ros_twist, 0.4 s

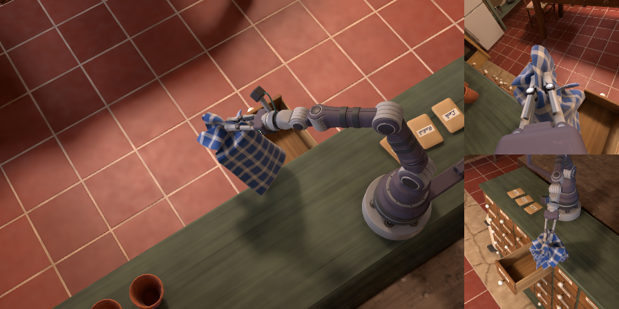R 339 277 1110, 63 56 -54, 66 -75 0, 6. Camera -270 624 2452, 37 -20 -91, -54 -84 -3

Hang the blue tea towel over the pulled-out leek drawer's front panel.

twist: {linear: {x: 0.159, y: -0.133, z: -0.042}, angular: {x: 0.02, y: -0.04, z: -0.58}}
gripper: {position: 0.005}
